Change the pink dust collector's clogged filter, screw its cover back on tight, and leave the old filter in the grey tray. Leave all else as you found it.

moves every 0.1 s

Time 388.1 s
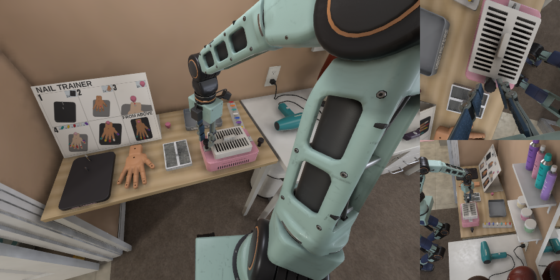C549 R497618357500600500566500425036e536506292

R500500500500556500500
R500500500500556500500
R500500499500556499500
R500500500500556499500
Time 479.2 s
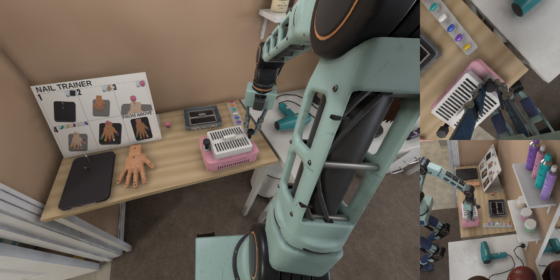C549 R542617370500600500596500473025e535506293

R500505500
hold
hold
R500504500500516500500
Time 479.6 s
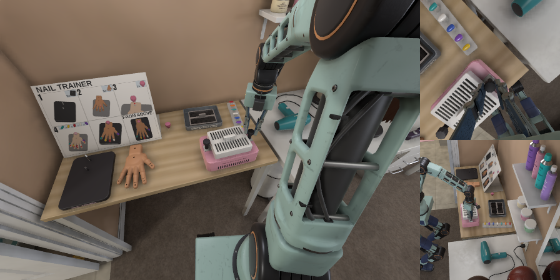C548 R542617370500600500596500471025e535506293

R500504500500534500500
R500504500500547500500
R500504500500555500500
R500504500500558500500
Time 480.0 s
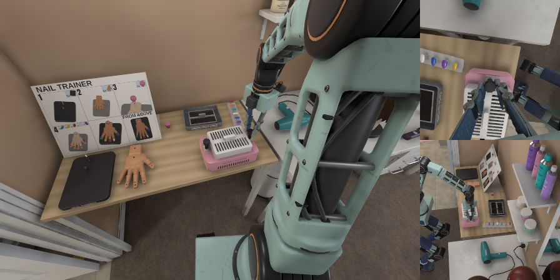C548 R542617370500600500552500415025e534506293

R500504500500559499500
R500503500499558499500e490501503
R500503500500558500500
R500503500500558500500
